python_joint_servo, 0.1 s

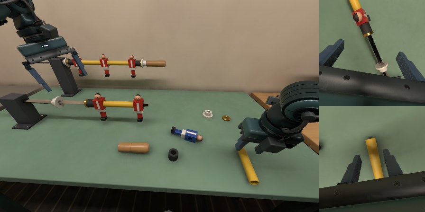R joints 130 65 -122 132 -89 78 73, 382 -256 55, 26 -3 -97, -16 -99 -1, 46. L joints 137 50 -125 71 -53 96 -109, 500 350 219, 5 -21 -98, -80 58 -17, 110. Torso joints 246. Base. Head 4 33. Camera 118 6 374, 83 5 -55, 7 -100 0
right.servo_j([2.261, 1.132, -2.125, 2.305, -1.561, 1.363, 1.280])
right.gripper.move(0.046)
left.servo_j([2.388, 0.866, -2.177, 1.242, -0.923, 1.680, -1.909])
left.gripper.move(0.110)
torso.move(0.246)
base.move(0.000, 0.000, 0.000)
head.move(0.065, 0.580)

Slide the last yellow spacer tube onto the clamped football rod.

right.servo_j([2.214, 1.135, -2.145, 2.313, -1.621, 1.329, 1.297])
head.move(0.065, 0.578)
